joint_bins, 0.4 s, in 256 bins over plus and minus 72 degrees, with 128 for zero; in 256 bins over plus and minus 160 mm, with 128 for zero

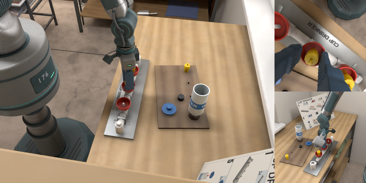R joints -9 38 118 -1 23 -22, 498 70 93, 1 0 -100, -52 86 -1, 37. Torso joints 266. Base. Camera 763 -561 795, -22 62 -75, 94 33 0

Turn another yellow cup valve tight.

130 127 131 128 125 37 103 128 128 128 128
